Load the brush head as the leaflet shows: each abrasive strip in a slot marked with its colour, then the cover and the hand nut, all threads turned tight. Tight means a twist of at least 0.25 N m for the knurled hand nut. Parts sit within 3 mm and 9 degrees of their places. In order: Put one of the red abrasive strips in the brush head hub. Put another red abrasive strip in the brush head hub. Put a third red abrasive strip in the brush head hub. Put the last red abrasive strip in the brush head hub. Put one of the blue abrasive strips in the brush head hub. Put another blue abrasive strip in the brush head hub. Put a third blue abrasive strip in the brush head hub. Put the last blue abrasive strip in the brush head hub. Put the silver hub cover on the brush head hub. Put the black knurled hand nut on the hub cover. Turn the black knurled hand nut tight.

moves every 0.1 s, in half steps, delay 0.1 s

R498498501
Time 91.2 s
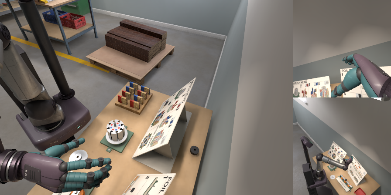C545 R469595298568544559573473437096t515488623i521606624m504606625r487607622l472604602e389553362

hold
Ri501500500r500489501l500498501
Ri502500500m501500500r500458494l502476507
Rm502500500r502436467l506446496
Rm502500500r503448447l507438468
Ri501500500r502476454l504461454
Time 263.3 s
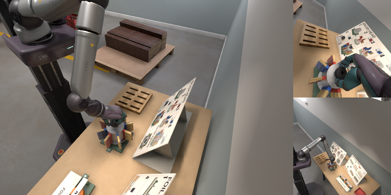C545 R466658366500600500593500538038t516520625i523572625m506573625r490541557l478541551e457536399

R497498499500638500500t500511498i500495500e503462556
R495498498500638500500t500512498m500495499
R495498498498638501500i499495499
R495500498498638501500t501511498e518492620
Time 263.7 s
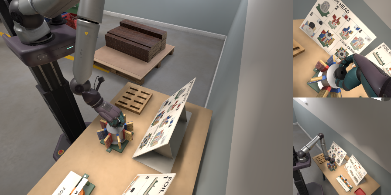C545 R466658366500600501588500452037t516520624i524572626m506573625r490543556l478541551e457528410

R495500498498636501500t501510498i499496499m500496499
R493500499498638501500t500509498m500497499
R493500499498638501500
R494500501500638500500t498510498
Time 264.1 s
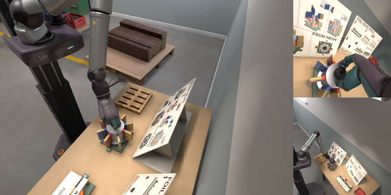C545 R466658366500600500538500407038t518519624i524571625m506572625r490543556l478541551e459529427

R497498504499638498500t498514498e500626678
R504498505499636498500i499495499m500497499
R504498503497638499500t502514498
R502498499498638501500t504512498
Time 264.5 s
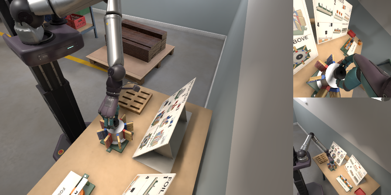C545 R465659366501600501461501408037t513520624i524572625m506571624r490543556l478541551e460545455

R501498497498638501500t505511498i499495499
R500498496501636502500t505510498m500497499
R500498496501636502500t505509499
R497498495501638502500e521524374
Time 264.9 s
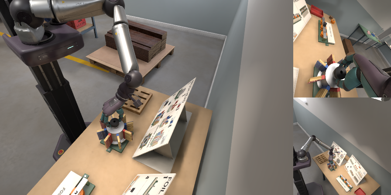C545 R466659367501600500407501463037t514521624i524573625m506572625r490543556l478541551e463557451

R496498493501630502500t502504500i499497500m500498500
R496498493501614502500t499500500i500499500m500500501
R495498494503586501500t499498500i500502500m500502500
R495498494502550499500t500496500i500504500m500504500
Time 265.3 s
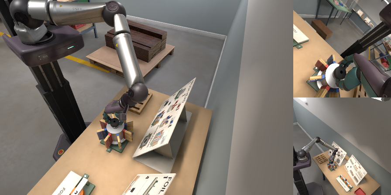C545 R466659367500600500405500532039t513519624i524573626m506572625r490543556l478541551e466560432

R496498495500508500500t501495500i500507500m500507500r500499502l500499502
R496500497500464500500t502495500i500505500r500499504l500499504
R495500498500426500500t501497500r500499503l500499503e498504568
R496500500500394500500t501499500r500499506l501499505
